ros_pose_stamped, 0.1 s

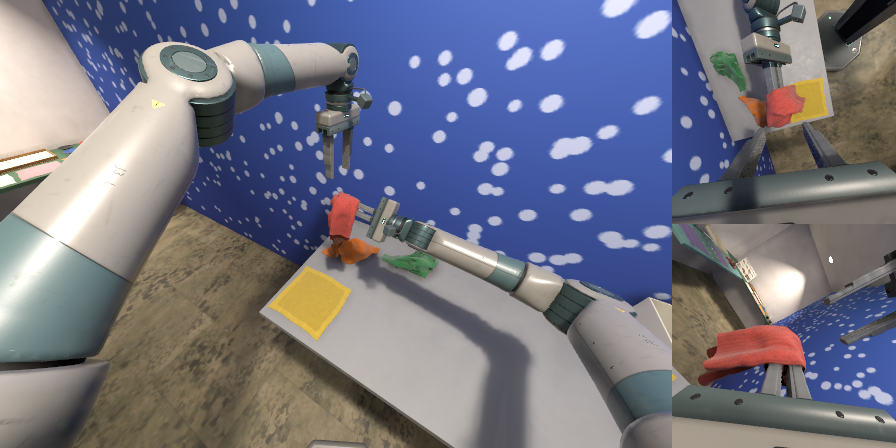R 752 5 422, 57 82 0, 49 -33 81, 8. L 758 29 543, -1 0 -100, -82 58 1, 68. Base. Head 3 40. Camera 143 3 852, 76 4 -65, 5 -100 0
right_pose: {position: {x: 0.7518, y: 0.0047, z: 0.4221}, orientation: {x: -0.410, y: -0.578, z: -0.706, w: 0.009}}
right_gripper: {position: 0.0079}
left_pose: {position: {x: 0.7576, y: 0.0286, z: 0.5428}, orientation: {x: 0.461, y: -0.888, z: -0.003, w: 0.002}}
left_gripper: {position: 0.0684}
base: {forward: 0.0000, left: 0.0000, turn_left: 0.000}
head: {pan: 0.052, tilt: 0.701}

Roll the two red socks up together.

right_pose: {position: {x: 0.7522, y: 0.0044, z: 0.4219}, orientation: {x: -0.511, y: -0.489, z: -0.693, w: 0.140}}
left_pose: {position: {x: 0.7576, y: 0.0287, z: 0.5428}, orientation: {x: 0.461, y: -0.888, z: -0.002, w: 0.001}}
base: {forward: 0.0000, left: 0.0001, turn_left: 0.000}
head: {pan: 0.051, tilt: 0.702}
